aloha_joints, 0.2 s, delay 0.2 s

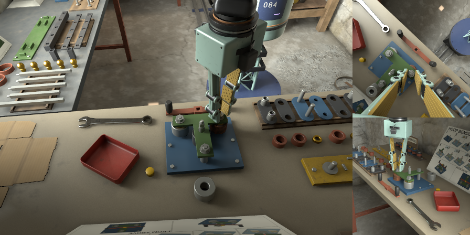R joints 26 49 99 0 32 119, 759 -350 94, 0 0 -100, -58 82 0, 28. Torso joints 166. Camera 1179 -469 562, -65 0 -76, 6 100 -5
[0.447, 0.857, 1.723, -0.002, 0.564, 2.083, 0.16, 0.166]

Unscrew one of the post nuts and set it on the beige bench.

[0.447, 0.857, 1.722, -0.001, 0.564, 2.284, 0.00, 0.166]
